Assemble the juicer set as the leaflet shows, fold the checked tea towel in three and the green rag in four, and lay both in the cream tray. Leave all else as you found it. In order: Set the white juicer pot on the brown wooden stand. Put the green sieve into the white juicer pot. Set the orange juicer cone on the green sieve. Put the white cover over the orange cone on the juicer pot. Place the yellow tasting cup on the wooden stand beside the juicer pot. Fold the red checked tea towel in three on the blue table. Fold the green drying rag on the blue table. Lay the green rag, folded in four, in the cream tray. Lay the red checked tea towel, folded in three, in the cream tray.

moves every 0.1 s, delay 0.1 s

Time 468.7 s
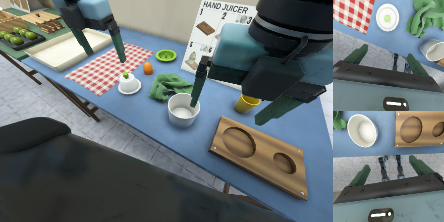C556 R527546281500600500595500468110e601503257 L453549332500600500594500467110e387499294 E519556

hold
R500498500e500505504 L500497500e501493497
R500491500e499512510 L500491500e503480493
R500483499e497511513 L500482500e504469490
R500477499e495505511 L501476499501500500500e505465489
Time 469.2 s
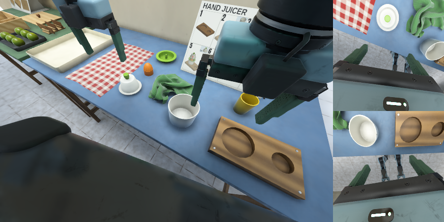C556 R527545281500600500595500468110e600510261 L454548333500600500594500467110e389495292 E519556

R500474500501500500500e494500509 L500474499e505466490
R500475500e494496507 L500474500e505469492
R500479500e495492504 L500478500e504472494
R500480500e495491503 L500480500e504473494
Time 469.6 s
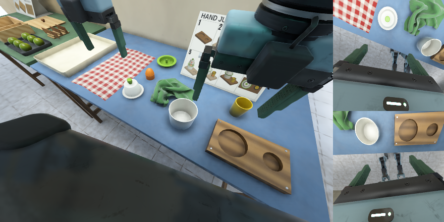C556 R528544284499600501595501468110e599518266 L455547336500600501594500467110e392491291 E519556

R500480500e494492503 L500480500e504474495
R500482500e494494503 L500481500e504474495
R501487501499500500500e495496503 L500486501e504476497
Re496502503 L500495501499500500500e503483499
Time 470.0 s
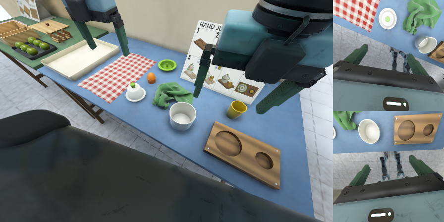C556 R529545287499600501595501468110e598525271 L456548339500600501594500467110e394489292 E519556

hold
hold
hold
hold
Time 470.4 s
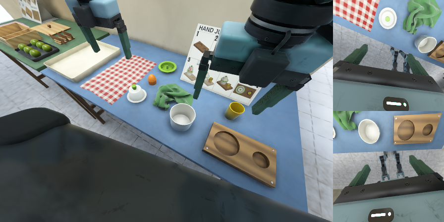C556 R530547287499600500595501468110e598527271 L456550339500600500594500467110e395489292 E519556

hold
B504501493
B514502477
L501501502 B525502460
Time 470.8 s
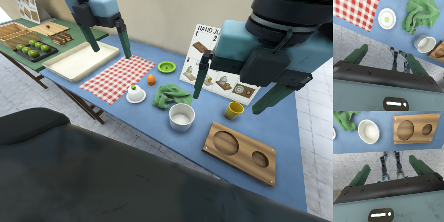C556 R530547288500600501595501468110e598527273 L456550339500600500594500467110e395489293 E519556

B531502450
B531503450
B525502460
B513501478
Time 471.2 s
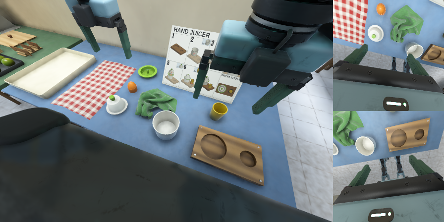C556 R530547287499600500595501468110e597527270 L456550339500600500594500467110e395489291 E519556

hold
hold
hold
hold
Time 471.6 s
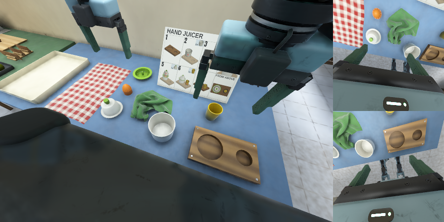C556 R530547287499600500595501468110e598527272 L456550339500600500594500467110e395489293 E519556

hold
hold
hold
E497500
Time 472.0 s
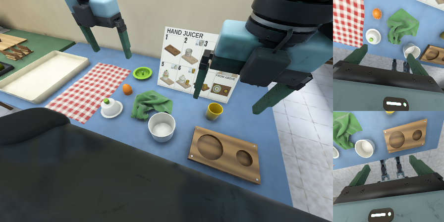C556 R530547287499600500595501468110e598527271 L456550339500600500594500467110e395489292 E519556

E479498
E448494
E416490
E396487
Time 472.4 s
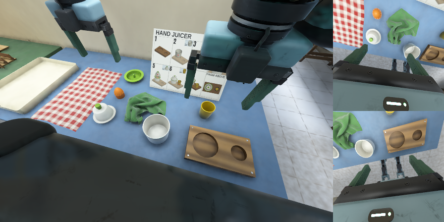C555 R520547291499600500599501486110e589528288 L438550329500600500599500484110e386489272 E509555

E395487
E415490
E448494
hold
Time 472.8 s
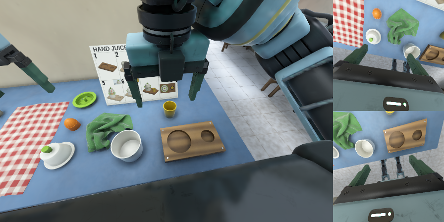C552 R496548294499600500597501525110e562528317 L406551297500600500597500523110e380490225 E487552

hold
hold
hold
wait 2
R512500505e518491499 L513500497500500499460
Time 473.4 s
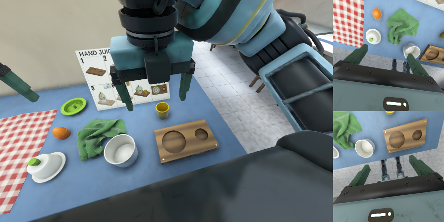C552 R494548293499600500596501527110e559528319 L404551295500600500597500526110e380490222 E485552

R526500511e538485498 L527499493500500499460
R539498516e553481493 L541498489501500499460e504495501
R546498519e561480487 L548497487501500498460e503498504
R549499521e562481481 L550499486500500497471e504500508
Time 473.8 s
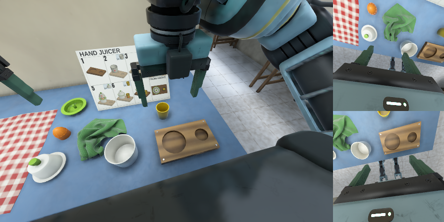C552 R506548299499600500596501527110e580521316 L417551291502600501597498526065e382488222 E485552

R549498521e559483477 L550502487501499497500e504500512
R548498520e554486474 L546513488501499497500e501506517
R548498520e547494474 L539525490500500497500e503506519
R548499521e541506478 L525540493e502509519
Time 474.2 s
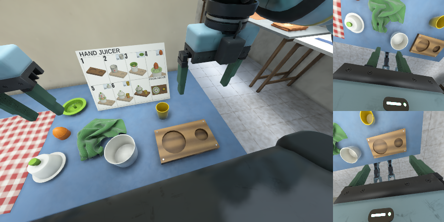C552 R527548309499600500596501527110e605516305 L438555286505600502596494527044e384489229 E485552

R548500521500500499500e536513480 L511548497500500499500e495519521
R547507520e532517481 L503552500e492523522
R543517519500501499500e530519481 L500552501e492526522
R531531514 L500551500e493528521
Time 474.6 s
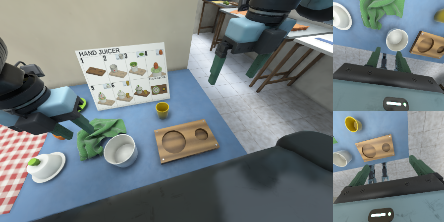C552 R548550318499600500596501527110e620523296 L443576284506600501596493527044e381498239 E485552

R519543508 L500549500e493531520
R508549503 L499538500e493529515
R502548501 L499525500e496519509
R500539500 L500513500e499509505
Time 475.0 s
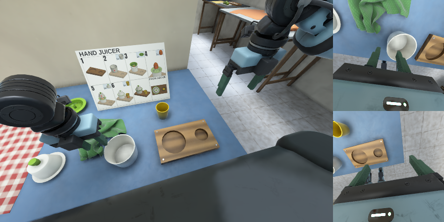C552 R555568321500600500596500527110e626532292 L443594284507600501596493527044e379510246 E485552

R500526499 L501505500
R500513500
R500505500
hold
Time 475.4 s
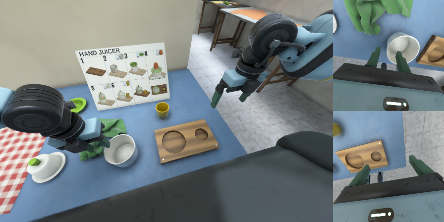C552 R556578321500600500596500527110e627534292 L443597284507600502596493527044e379511247 E485552

hold
L500509497
L500519495501500500500e496515504
L500526496e495524507
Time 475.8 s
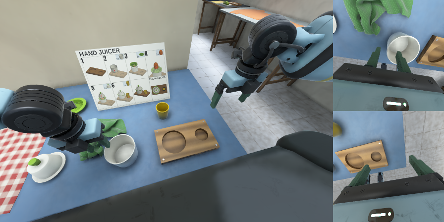C552 R556578321500600500596500527110e627534292 L443599284507600502596493526044e378513247 E485552

L499528499e497522508
L500524501e500515508
R500500500 L500518500
L500510500
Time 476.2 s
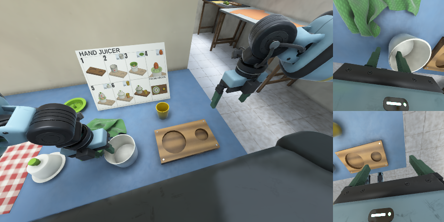C552 R556578321500600500596500527110e627534291 L443610283507600502596493526044e378521251 E485552

hold
hold
hold
L500500500500500500460
L500500500500499500460
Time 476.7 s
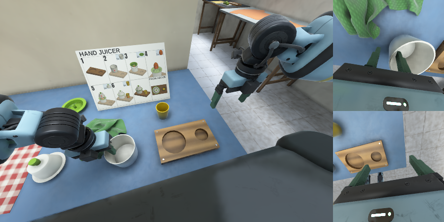C552 R555578321500600500596500527110e627535292 L443612283507600502596493527043e378521251 E485552

L500500500500499500460
L500500500500500500472
hold
hold
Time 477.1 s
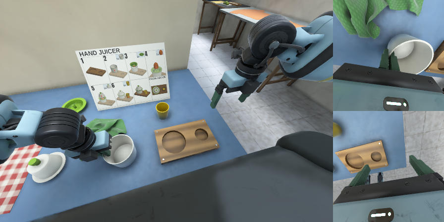C552 R555578321500600500596500527110e627535292 L443612283507600503596493527003e378521251 E485552

hold
hold
L500486499
L500470499
L501456500
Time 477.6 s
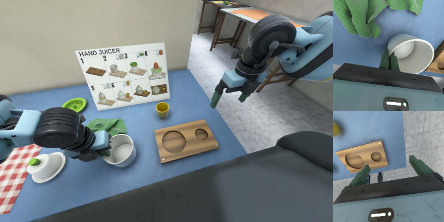C552 R555578321500600500596500527110e627534291 L443607283507600503596493527003e378517249 E485552

L501448500e497478482
L500445500e498479481
L500448500e499480483
L501458500
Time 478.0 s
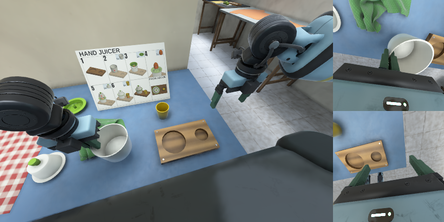C552 R555578321500600500596500527110e627534292 L443585283507600503596493527003e377508241 E485552

L500471500
L500485500
L500495500
hold
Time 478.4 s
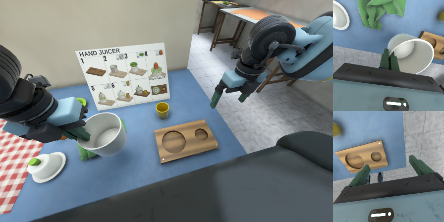C552 R555579321500600500596500527110e627535292 L443575283507600503596493527003e377505238 E485552

hold
hold
L498499500
L494498500500499500500
L490497500500498500500
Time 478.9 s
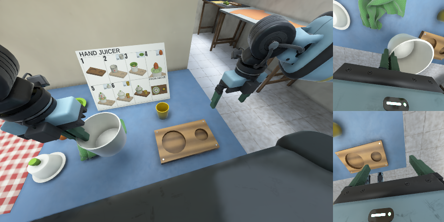C552 R555579321500600500596500527110e627535292 L442574283506600503596493528003e376505237 E485552

L487496500500498500500e495500489
L484494500500497500500e495497485
L481493499500496500500e494497482
L479492498500495500500e493498480
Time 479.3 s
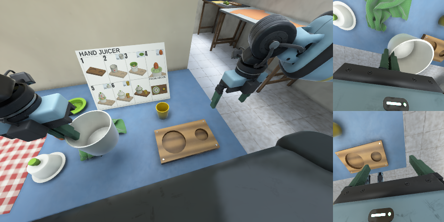C552 R555578321500600500596500527110e627534291 L435572283506600503594493532003e374504231 E485552

L477491497500495500500e493498478
L474490496500495500500e493498476
L473490495500494500500e493500476
L473490493500493500500e493501474
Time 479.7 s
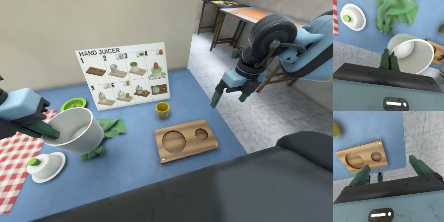C552 R555578321500600500596500527110e627534292 L424568281506600503591493540003e371504221 E485552

L472489492500493500500e494501473
L472489490500494500500e495502473
L472490489500494500500e495503473
L473491487500493500500e496505474
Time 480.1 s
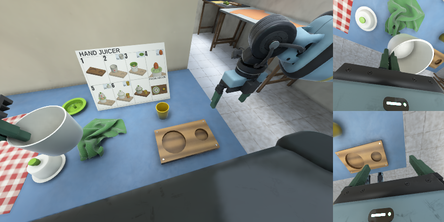C552 R555578321500600500596500527110e627535292 L411564277506600504587493549003e368505208 E485552

L474491486500493500500e496507474
L475492485500494501500e497508475
L477493485500494501500e497509476
L479495484500495500500e497511477
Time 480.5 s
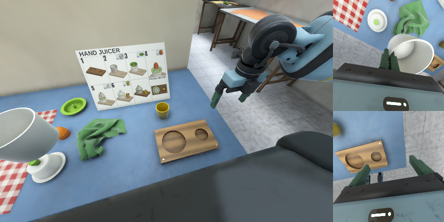C552 R556578321500600500596500527110e627534292 L401560270505600505582493557003e367509197 E485552

L480497484499495500500e497512479
L482499484499496500500e497513481
L485501485500497500500e497515482
L488502485e498516484
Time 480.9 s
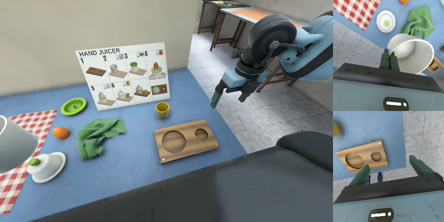C552 R555579321500600500596500527110e627535292 L393560263506600505578492562003e365515188 E485552

L490504486e498517487
L492505488e498517491
L495507490500502500500
L499508493500505500500e493532502
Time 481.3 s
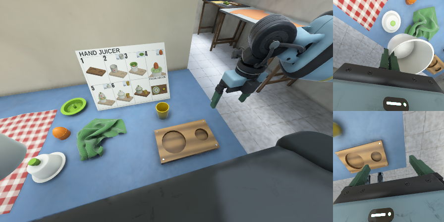C552 R555578321500600500596500527110e627534292 L389562258506600505579492561003e364525183 E485552

L501506495500504500500e493535509
L500504497499502500500e494535511
hold
L502502501500502500500e496526515
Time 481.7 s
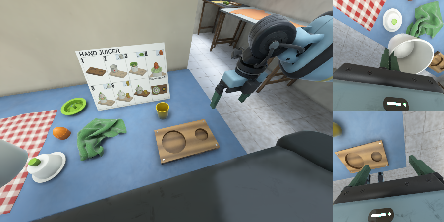C552 R556579321500600500596500527110e627535291 L390564257506600504581493558003e361538187 E485552

L504501502500504500500e496519513
L505502503500506500500e498505507
L505503502500506500500e499499503
L506503502501506500500e500501504
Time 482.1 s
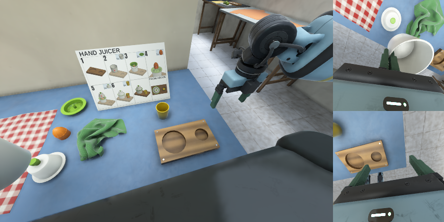C552 R555578321500600500596500527110e627534292 L391565257506600504586493551003e360542191 E485552

L507501503501507500500e498503505
L507501504500507500500e498503508
L507500504500507499500e499504509
L507500504500507499500e499503509
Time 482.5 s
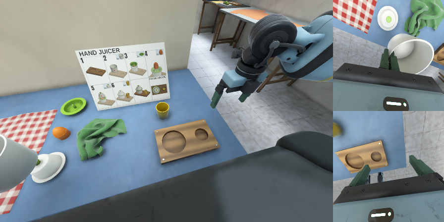C552 R556578321500600500596500527110e627534291 L394565259506600504590493542003e360544194 E485552

L506500504500506500500e500501511
L506498504500506500500e499501509
L506498504500506500500e499500508
L505499504500505500500e500499509
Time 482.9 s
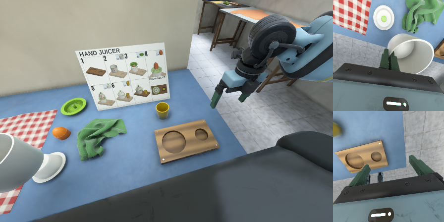C552 R555579321500600500596500527110e627535292 L397565261506600503594493533003e360544198 E485552

L504498503500504500500
L503498502500503499500
L503499502500503499500
hold
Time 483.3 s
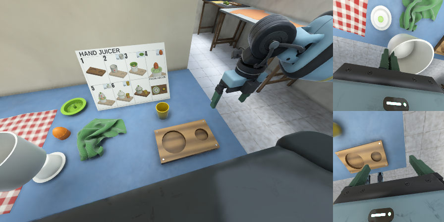C552 R555578321500600500596500527110e627534292 L399565262507600502596493528003e360545201 E485552

L501499501
hold
hold
hold
L513500504e500501512
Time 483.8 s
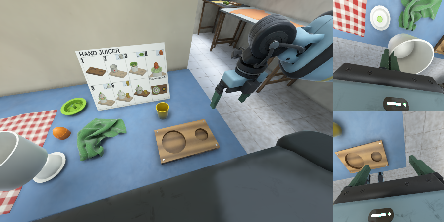C552 R555578321500600500596500527110e627535292 L399565262507600502596493528003e360545202 E485552

L528499510e501500529
L542499515e503497542
L550499518500501500500e507490550
L552498519e511484552
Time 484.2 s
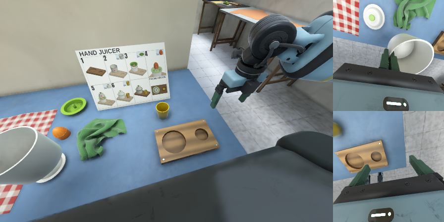C552 R556578321500600500596500527110e627534292 L412564267506600502596493528003e361543219 E485552

L553498519e515479551
L553499518e519475548
L553499518e524480549
L552498519e529487550
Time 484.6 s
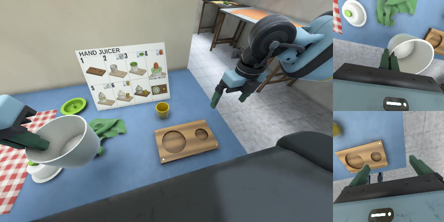C552 R556578321500600500596500527110e627534292 L435564275506600502596494527003e370534242 E485552

L553499519
L553500519
L553498519501500499500
L553498518
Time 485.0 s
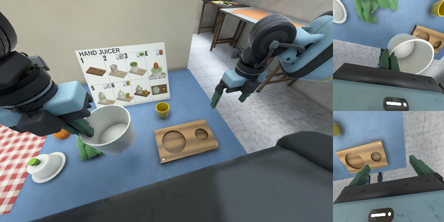C552 R555578321500600500596500527110e627534292 L458564283506600502596494527003e386530263 E485552

L553499518
L552501519
L551504518
L545516516
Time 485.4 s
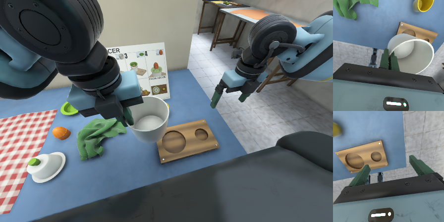C552 R555578321500600500596500527110e627534292 L481564291506600502596494527003e407528277 E485552

L536531513e531513515
L521544509e517521509
L509552505e504527504
L502554501
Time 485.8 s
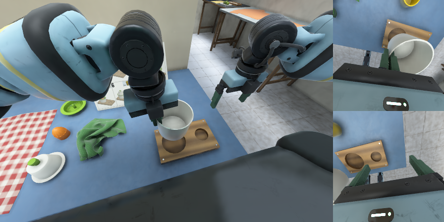C552 R555578321500600500596500527110e627534292 L494579296506600503596494527003e415536282 E485552

L500553500
L499541500e498530499
L499528500e500522499
L500514500
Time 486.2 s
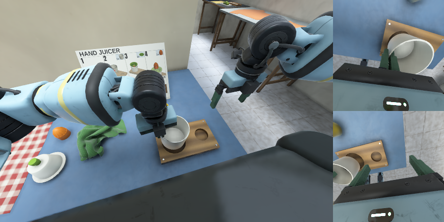C552 R555578321500600500596500527110e627535291 L494599296507600502596493527003e415548281 E485552

L500505500
hold
hold
hold
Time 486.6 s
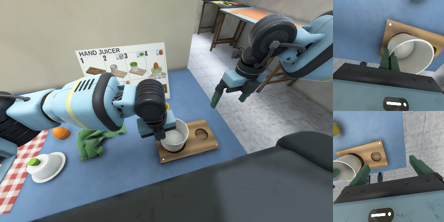C552 R556578321500600500596500527110e627534292 L494602296507600503596493527003e415549281 E485552

L501501500
L502503500
L503504500
L504504500
L503504500
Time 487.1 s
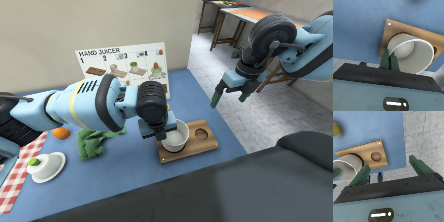C552 R556578321500600500596500527110e627534292 L496603296507600503596493527003e416550282 E485552

L502504500
L501505500
L500505500
L500505500
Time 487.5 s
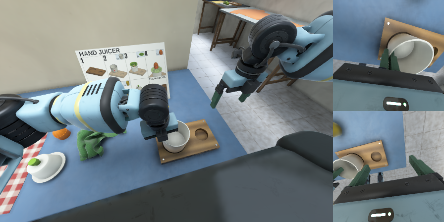C552 R555578321500600500596500527110e627534292 L496606296507600503596493527003e416551282 E485552

L500505501
L500505501
L500504500
L500504499
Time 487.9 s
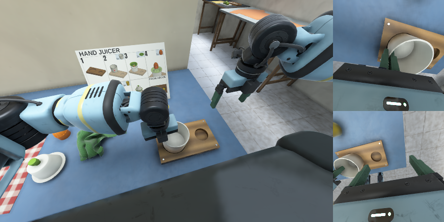C552 R555578321500600500596500527110e627534292 L496608296507600503596493527003e417552281 E485552

L500505500
L500505500
L500505500
L500500500
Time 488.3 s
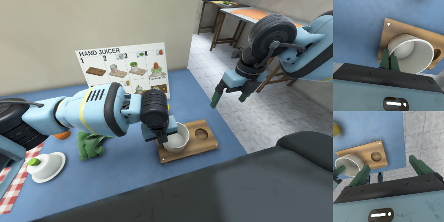C552 R555578321500600500596500527110e627534292 L496609296507600503596492527003e416553281 E485552

hold
hold
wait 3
L500500499500500500540
hold
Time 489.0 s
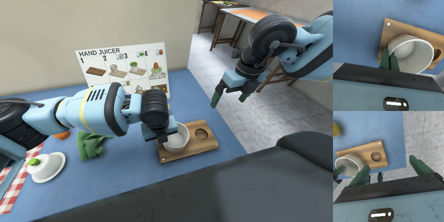C552 R555578321500600500596500527110e627534292 L496609296507600503596493527003e416553281 E485552

hold
hold
hold
hold
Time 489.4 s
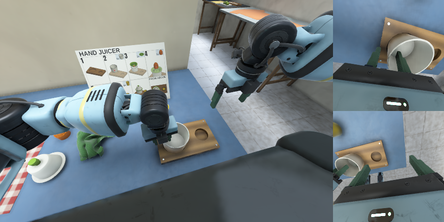C552 R555578321500600500596500527110e627534292 L496609296507600503596493527043e416553281 E485552

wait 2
L500487500
L498473501
L489464505500498501500
L478465509501497502500
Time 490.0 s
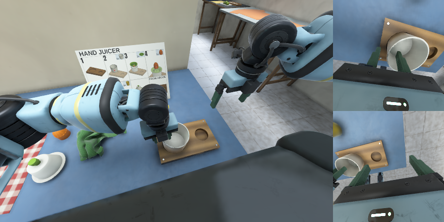C552 R555578321500600500596500527110e627534292 L495601296507600503596493527043e415548281 E485552

L465478514502496503500
L455492519503495503500
L450498521504494503500e465493483
L450500521504494503500e467493482
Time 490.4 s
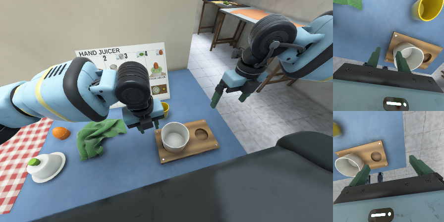C552 R555578321500600500596500527110e627535292 L479593303503600507594495533043e402543276 E485552

L451500521504494504500
L450500522504493504500
L450500521504493503500
L450500521504494503500
